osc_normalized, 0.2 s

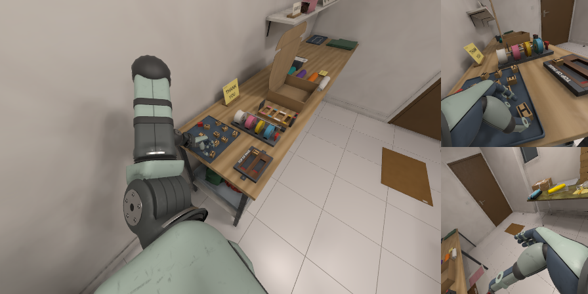R 460 -226 385, 68 65 -33, 61 -76 -24, 81, tips 13 -10 103, 18 89 104, 3 90 105, -11 90 102. L 348 423 40, 22 -51 -84, -91 -41 1, 25, tips 12 -13 105, 13 -65 105, 5 -37 62, -8 -34 55. Base. Head 49 51. Camera 102 58 621, 40 47 -78, 76 -65 0

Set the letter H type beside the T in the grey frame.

[0.000, 0.000, 0.000, 0.000, 0.000, 0.000, -1.00, 0.000, 0.000, 0.000, 0.000, 0.000, 0.000, 0.000, 0.000, 0.000, 0.000, 0.000, 0.000, 0.003, -0.008, -0.067, 0.000, 0.000, 0.000, 0.65, 0.000, -0.045, 0.000, 0.005, 0.039, 0.000, 0.000, 0.000, 0.000, 0.000, 0.000, 0.000, 0.000, 0.000, 0.000, 0.000, 0.000]
